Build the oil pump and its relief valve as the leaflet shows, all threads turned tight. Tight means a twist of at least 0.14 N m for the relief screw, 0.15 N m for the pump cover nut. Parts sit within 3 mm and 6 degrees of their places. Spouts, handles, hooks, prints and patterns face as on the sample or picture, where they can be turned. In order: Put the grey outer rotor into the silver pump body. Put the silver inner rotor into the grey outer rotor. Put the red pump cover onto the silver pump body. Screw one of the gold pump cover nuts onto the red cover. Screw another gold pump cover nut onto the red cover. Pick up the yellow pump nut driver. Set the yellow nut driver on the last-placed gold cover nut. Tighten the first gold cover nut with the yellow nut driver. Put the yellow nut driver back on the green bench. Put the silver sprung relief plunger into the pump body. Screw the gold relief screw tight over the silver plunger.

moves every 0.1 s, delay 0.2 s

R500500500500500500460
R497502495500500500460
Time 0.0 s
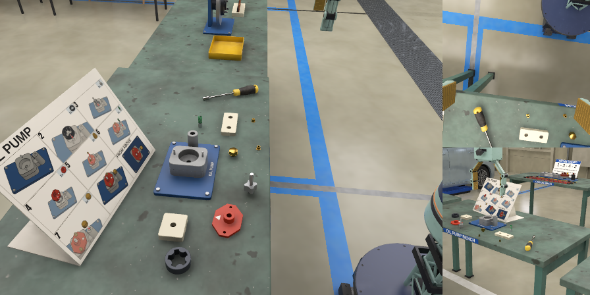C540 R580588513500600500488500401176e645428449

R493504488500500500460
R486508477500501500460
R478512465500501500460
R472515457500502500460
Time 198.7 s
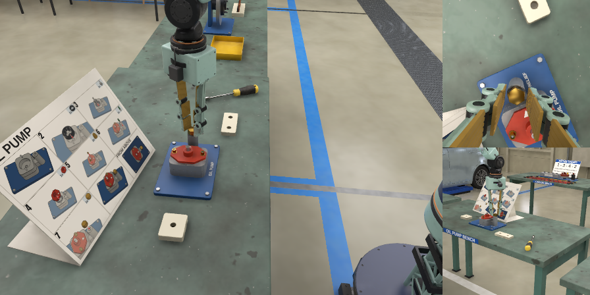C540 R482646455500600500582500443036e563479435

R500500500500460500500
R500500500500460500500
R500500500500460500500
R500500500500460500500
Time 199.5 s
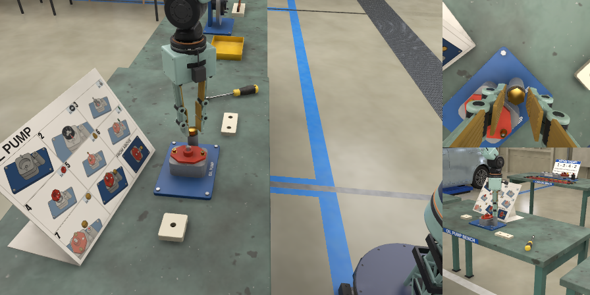C540 R482646455500600500584500554036e563479435

R500500500500501500485
hold
R500500500500500500500
hold
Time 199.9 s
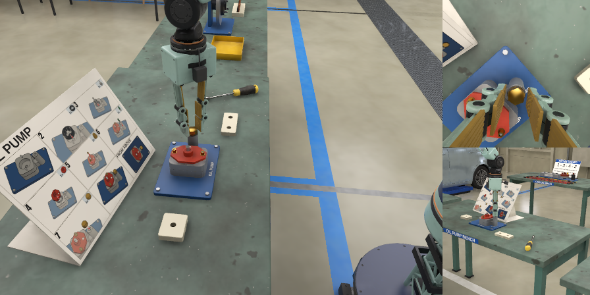C540 R482646455500600500583500556036e563479435

hold
R500500500500511500500
R500500500500527500495
R500500500500537500500
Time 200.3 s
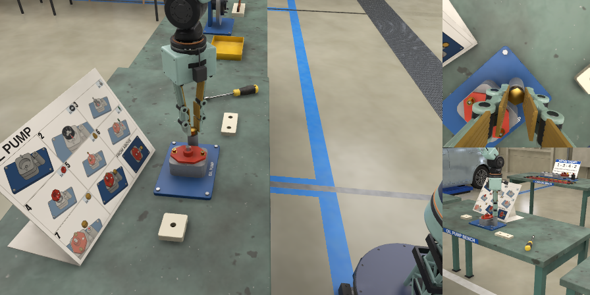C540 R482646455500600500584500554025e563479435

R500500500500540500500
R500500500500540500500
R500500500500540500500
R500500500500540500500
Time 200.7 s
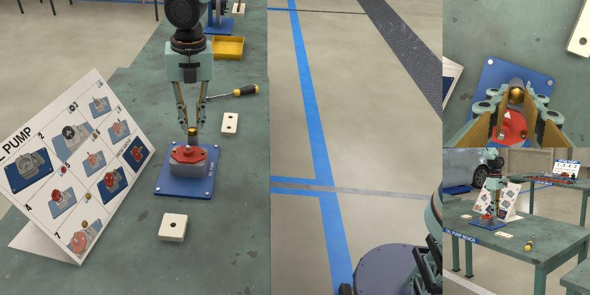C540 R482646455500600500600500501025e563479435

R500500500500540500500
R500500500500540500500
R500500500500540500500
R500500500500540500500
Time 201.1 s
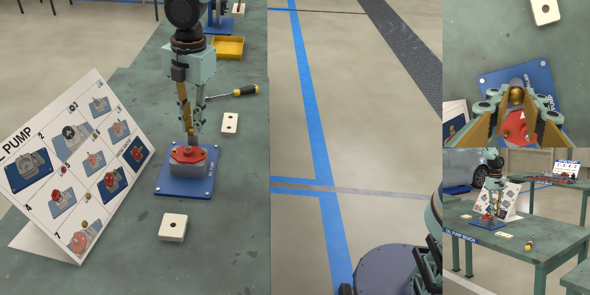C540 R482646455500600500582500442025e563479435

R500500500500540500500
R500500500500539500500
R500500500500539500500
R500500500500540500500
